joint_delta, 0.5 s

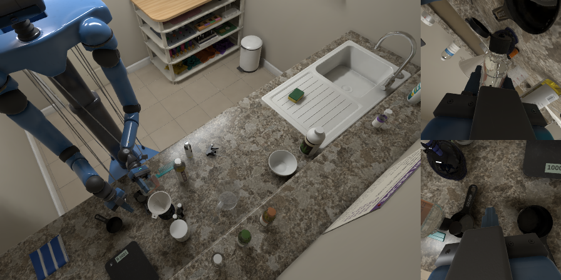R joints -11 9 103 6 -79 -10, 591 -93 60, 52 21 -83, 37 -93 0, 0. L joints -33 -3 101 -64 -41 -75, 584 45 117, 98 6 -17, -16 76 -63, 42. Torso joints 761. Base. Camera 1103 79 1215, -43 28 -86, 61 79 -4

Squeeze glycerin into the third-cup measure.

R500500500500500500501 L528471468446551883498
